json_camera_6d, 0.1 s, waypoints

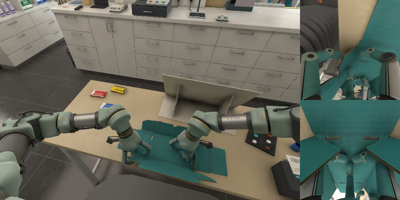R 145 242 698, -17 67 73, -69 45 -57, 13, tips 0 -14 130, 12 8 130, -13 8 132. L -53 249 655, 28 80 54, -37 -43 82, 44, tips 0 30 133, 26 -15 133, -26 -15 133. Base. Camera 669, 0 -70 -71
{"right": {"position": [0.145, 0.242, 0.698], "rotation": [0.704, 0.597, -0.385, -0.690, 0.446, -0.570], "gripper": 0.013, "thumb": [0.000, -0.014, 0.130], "index": [0.012, 0.008, 0.130], "middle": [-0.013, 0.008, 0.132]}, "left": {"position": [-0.053, 0.249, 0.655], "rotation": [-0.886, 0.428, -0.178, -0.373, -0.429, 0.823], "gripper": 0.044, "thumb": [0.000, 0.030, 0.133], "index": [0.026, -0.015, 0.133], "middle": [-0.026, -0.015, 0.133]}, "base": [0.000, 0.000, 0.000]}

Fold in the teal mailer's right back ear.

{"right": {"position": [0.145, 0.249, 0.703], "rotation": [0.698, 0.598, -0.394, -0.695, 0.433, -0.574], "gripper": 0.012, "thumb": [0.000, -0.014, 0.131], "index": [0.011, 0.006, 0.131], "middle": [-0.010, 0.006, 0.131]}, "left": {"position": [-0.052, 0.249, 0.655], "rotation": [-0.888, 0.425, -0.176, -0.370, -0.431, 0.823], "gripper": 0.045, "thumb": [0.000, 0.031, 0.134], "index": [0.026, -0.015, 0.132], "middle": [-0.026, -0.015, 0.133]}, "base": [0.000, 0.000, 0.000]}
